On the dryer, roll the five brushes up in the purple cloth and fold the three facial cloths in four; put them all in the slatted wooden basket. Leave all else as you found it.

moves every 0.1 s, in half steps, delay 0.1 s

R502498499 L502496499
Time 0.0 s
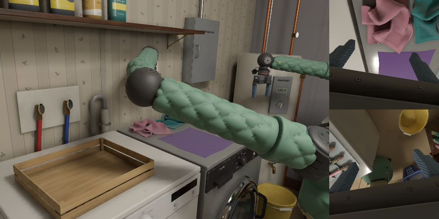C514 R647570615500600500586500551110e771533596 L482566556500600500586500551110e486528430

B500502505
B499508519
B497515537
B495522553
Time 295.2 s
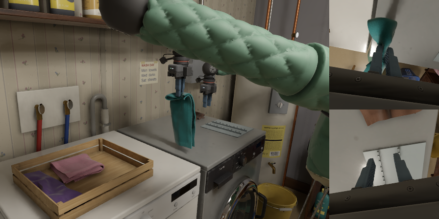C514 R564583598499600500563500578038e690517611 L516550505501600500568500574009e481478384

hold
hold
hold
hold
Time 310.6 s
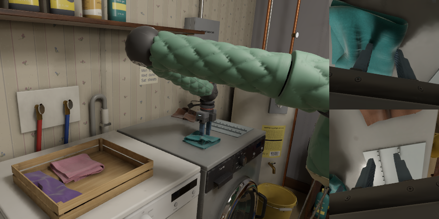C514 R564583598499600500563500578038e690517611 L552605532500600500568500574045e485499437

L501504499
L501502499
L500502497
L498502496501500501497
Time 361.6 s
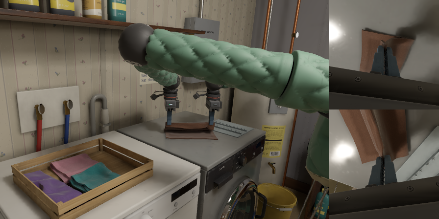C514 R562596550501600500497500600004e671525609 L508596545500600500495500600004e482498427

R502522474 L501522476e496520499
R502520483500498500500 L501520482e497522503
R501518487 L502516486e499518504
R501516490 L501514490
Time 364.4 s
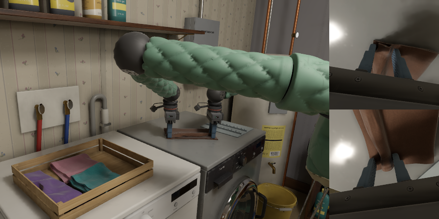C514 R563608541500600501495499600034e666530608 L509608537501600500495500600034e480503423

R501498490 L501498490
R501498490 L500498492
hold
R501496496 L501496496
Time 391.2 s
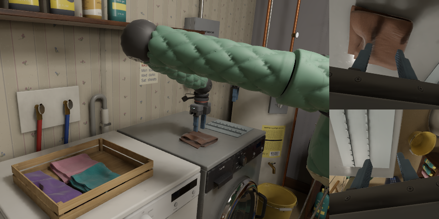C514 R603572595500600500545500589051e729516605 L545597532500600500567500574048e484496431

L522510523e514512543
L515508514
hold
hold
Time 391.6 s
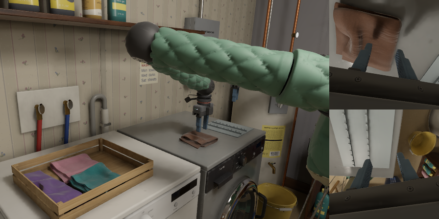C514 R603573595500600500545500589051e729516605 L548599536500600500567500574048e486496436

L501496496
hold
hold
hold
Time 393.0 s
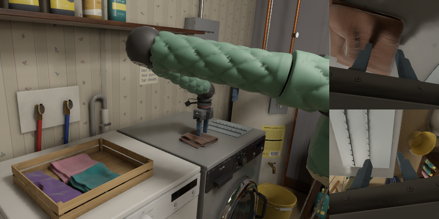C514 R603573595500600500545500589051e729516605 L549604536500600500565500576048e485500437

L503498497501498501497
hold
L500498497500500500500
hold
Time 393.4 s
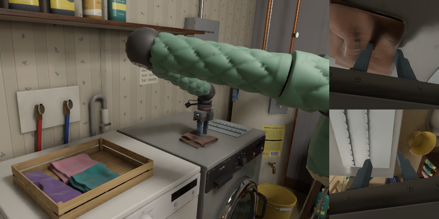C514 R603572595500600500545500589051e729516605 L549605535499600501564500577045e485500438

hold
hold
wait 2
L500500497
L500502497
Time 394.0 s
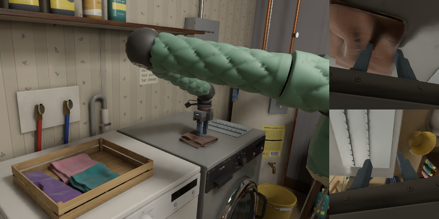C514 R603572595500600500545500589051e729516605 L549605536500600500564500577045e485500437

L500504497
L500504497
L500504497
L500502497500500500497
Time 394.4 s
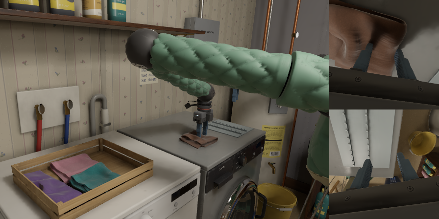C514 R603572595500600500545500589051e729516605 L549606535500600500564500577045e485501438

L498500496
L497500494500500500497
L497502492
L497502492500500500497
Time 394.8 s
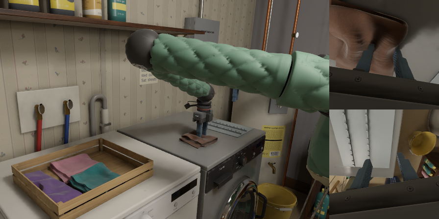C514 R603572595500600500545500589051e729516605 L548606535500600500564500577039e485501437

L497502492
L497502494500500500497
L496502493
L496502493501500501497
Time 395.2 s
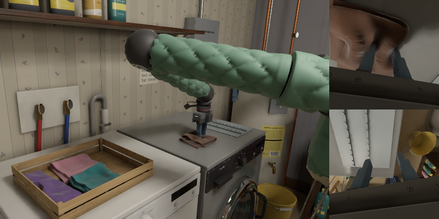C514 R603572595500600500545500589051e729516605 L548607534500600500564500577033e485501437

L497502492
L497502492501500499497
L496502493
L496502493500500500497
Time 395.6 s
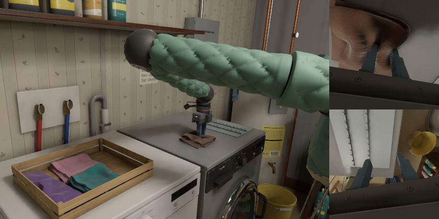C514 R603572595500600500545500589051e729516605 L547607533500600501564500576027e484501435

L496502493
L496504493500500500497
L496502493
L497502492500500500497
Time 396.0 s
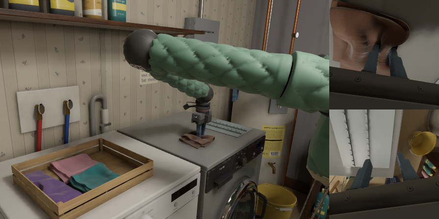C514 R603572595500600500545500589051e729516605 L546607533499600500565500576022e484501434

L497502492
L496502493500500500497
L496502493
L496504493500500500497
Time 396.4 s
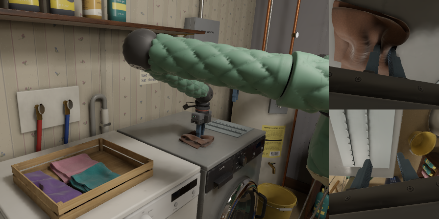C514 R603572595500600500545500589051e729516605 L546607532499600500565500576018e484501434

hold
L500502494500500500497
hold
L500502497501498499497
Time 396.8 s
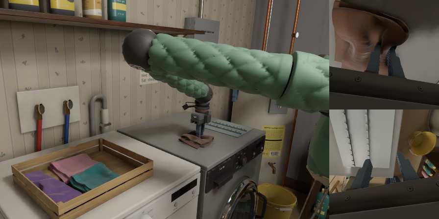C514 R603572595500600500545500589051e729516605 L545607532499600500565500576016e483501433

L500504497501498499497
L500502497500500500497
L500502497500500500497
L500504497500500500497
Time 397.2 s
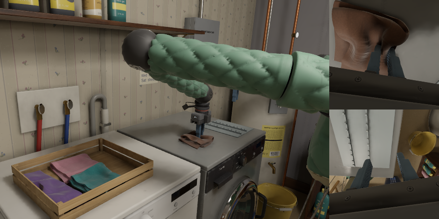C514 R603572595500600500545500589051e729516605 L545607532499600501564500576015e483501433

L498504496500500500497
L500502494500500500497
L501494496499500499497
L500480497499500499497
L498468496499500499497
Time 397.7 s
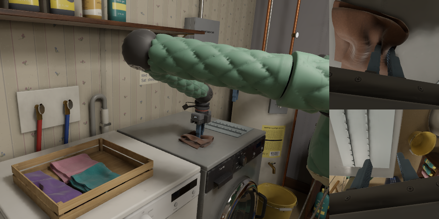C514 R603573595500600500545500589051e729516605 L545606532500600500565500576014e483501433

L498462496500500500497
L498458493500500500497
L496454493500500500497e500482492
L491452492500500500497e500480489
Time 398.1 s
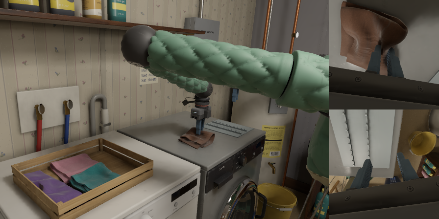C514 R603572595500600500545500589051e729516605 L545599531500600499565500576013e483497430

L488450492500500500497e498478484
L486450489500500500497e498484484
L483450486500500500497e497484480
L481452485501500499497e497486477
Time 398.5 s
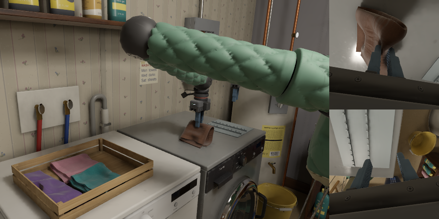C514 R603572595500600500545500589051e729516605 L542589529500600499565501576013e483491425

L477452484500500500497
L474456481500500500497
L472462477500500500497
L464464471500500500497
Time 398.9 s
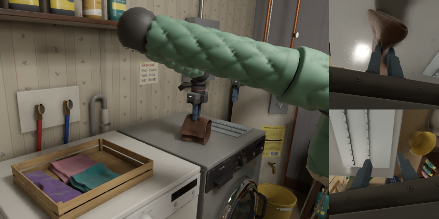C514 R603572595500600500545500589051e729516605 L537580526500600500565500576013e481488418

L458466466500500500497
L452468460500500500497e491496451
L446470455e491498445
L441472452500500500497e491500439
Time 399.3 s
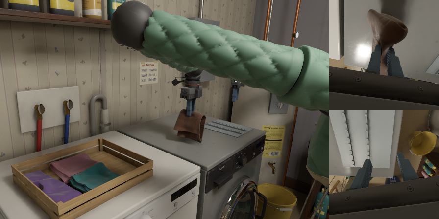C514 R603572595500600500545500589051e730516605 L529574520500600500565500576013e480486405

L435476450500500500497e491504437
L446482458
L472490477
L494494492500500500497
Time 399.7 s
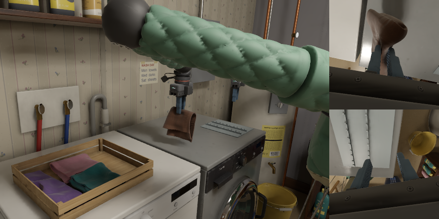C514 R603572595500600500545500589051e730516605 L517570511500600500565500576013e478486394

L501496499500500500497
hold
hold
hold
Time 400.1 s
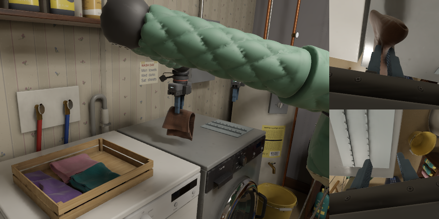C514 R603573595500600500545500589051e730516605 L517570511500600500565500576013e478486394

L500498497500500500497
hold
hold
hold
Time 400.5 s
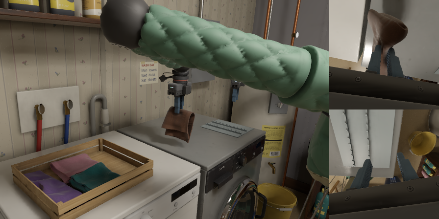C514 R603572595500600500545500589051e730516605 L517570511500600499565500576013e478486394

hold
hold
L501498496500500500497
hold
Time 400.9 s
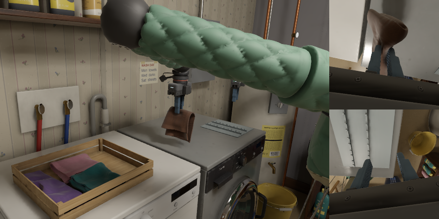C514 R603572595500600500545500589051e730516605 L517570511500600499565500576013e478486394

hold
L500496497500500500497
hold
L500496497501500499497
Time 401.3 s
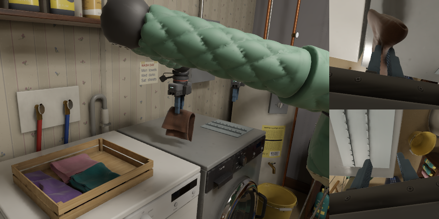C514 R603572595500600500545500589051e730516605 L517570511500600499565501576013e478486394

hold
hold
hold
hold
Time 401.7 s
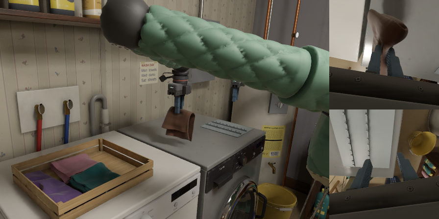C514 R603572595500600500545500589051e730516605 L517570511501600500565500576013e478486394

hold
hold
hold
hold
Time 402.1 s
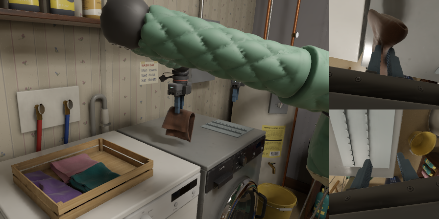C514 R603572595500600500545500589051e730516605 L517570511501600500565500576013e478486394

hold
hold
hold
hold
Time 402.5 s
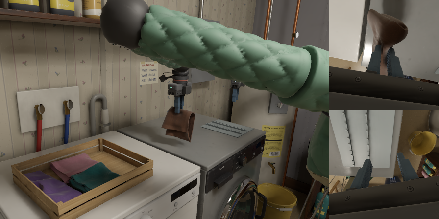C514 R603572595500600500545500589051e730516605 L517570511501600500565500576013e478486394

hold
hold
hold
hold
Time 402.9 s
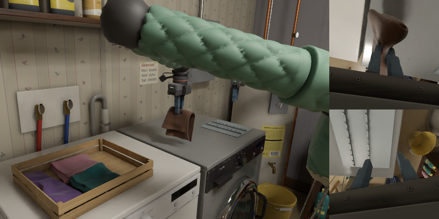C514 R603572595500600500545500589051e730516605 L517570511501600500565500576013e478486394

hold
hold
hold
hold
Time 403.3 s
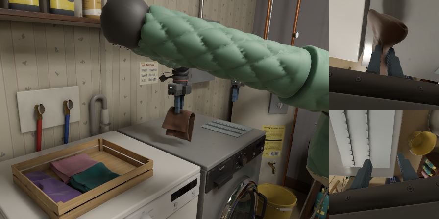C514 R603572595500600500545500589051e730516605 L517570511501600500565500576013e478486394

hold
hold
hold
hold
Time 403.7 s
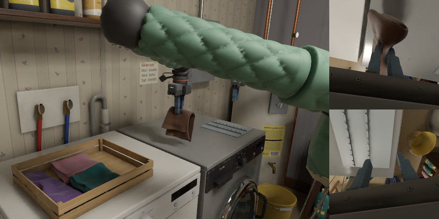C514 R603572595500600500545500589051e730516605 L517570511501600500565500576013e478486394

hold
hold
hold
hold
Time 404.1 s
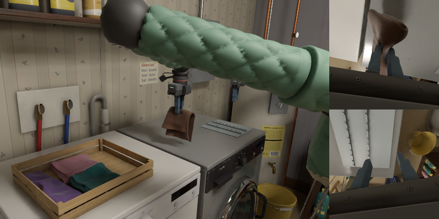C514 R603572595500600500545500589051e730516605 L517570511501600500565500576013e478486394

hold
hold
hold
hold
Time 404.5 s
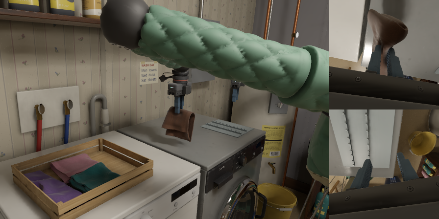C514 R603572595500600500545500589051e730516605 L517570511501600500565500576013e478486394

hold
hold
hold
hold
L465486476501500501500
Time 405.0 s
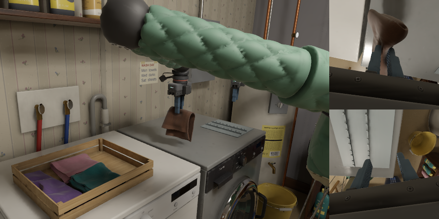C514 R603572595500600500545500589051e730516605 L517570511501600500565500576013e478486394

L432474452e498504443
L412468439500498500497e498506426
L415468439e500508434
L418472442500500500497e501510435
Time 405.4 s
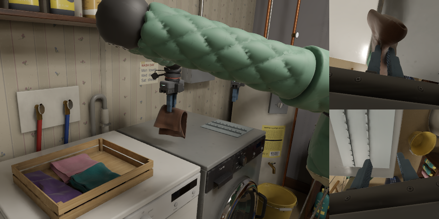C514 R603572595500600500545500589051e730516605 L503565502500600500564500577013e478486378

L421476444501500501497e503512442
L421482444e503518445
L422488443e503520450
L423494441e504518452
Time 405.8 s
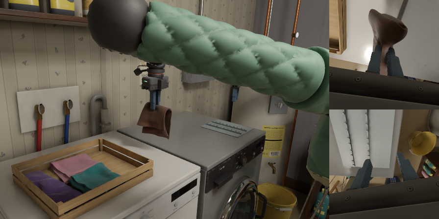C514 R603572595500600500545500589051e730516605 L487561491500600500564500577013e479489363

L423496441e504518457
L426496441e504518460
L425498443e505518463
L425496443e505518469
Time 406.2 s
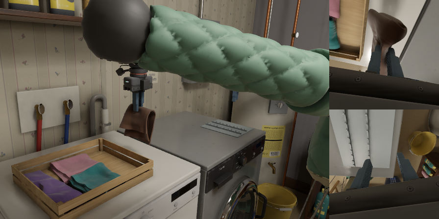C514 R603572595500600500545500589051e730516605 L471561479500600500564500577013e481492352

L426498444e505520469
L431496445e505516474
L429498444e505512477
L432496444e504512481
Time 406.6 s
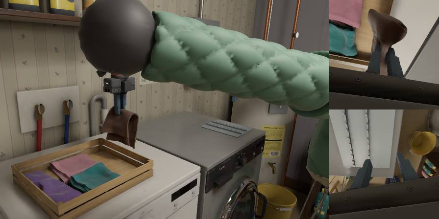C514 R603572595500600500545500589051e730516605 L456561468500600500564500577013e483496343

L435498444e504512481
L436498445
L438498447
L440496447
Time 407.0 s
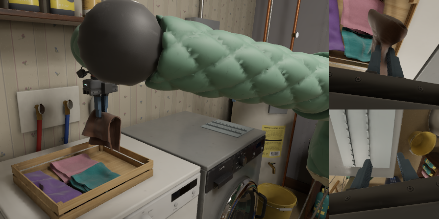C514 R603572595500600500545500589051e730516605 L442561457500600500564500577013e485499337

L440496447e503506491
L445496448e501504496
L442498445e501504496
L440502441
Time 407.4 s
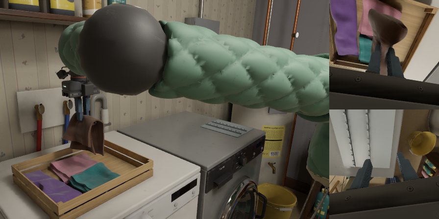C514 R603572595500600500545500589051e730516605 L429561446500600500564500577013e487500332

L439502440
L440506438
L445508442
L450510451499500501497e496504507
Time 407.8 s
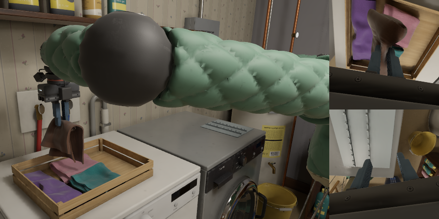C514 R603572595500600500545500589051e730516605 L416563434500600501564499577013e488503328

L459510459499500501497e495498511
L471510470500500500497
L482512481
L494520492501500499497
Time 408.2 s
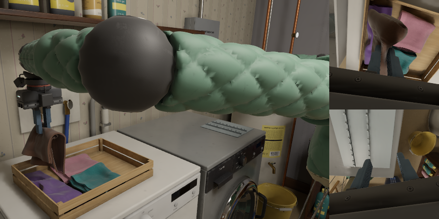C514 R603572595500600500545500589051e730516605 L408566426500600500564499577013e488504327

L503524503
L509528508504500498497
L513526512504500498497
L516520515503500497497
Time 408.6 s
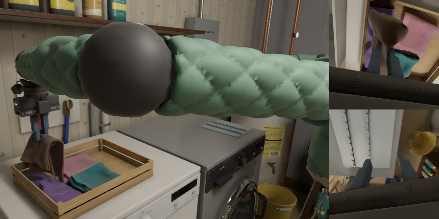C514 R603572595500600500545500589051e730516605 L408572426501600502564498577013e488506327

L520512519503500497497
L523506522503500497497
L526504525504500498497
L528506529504500498497
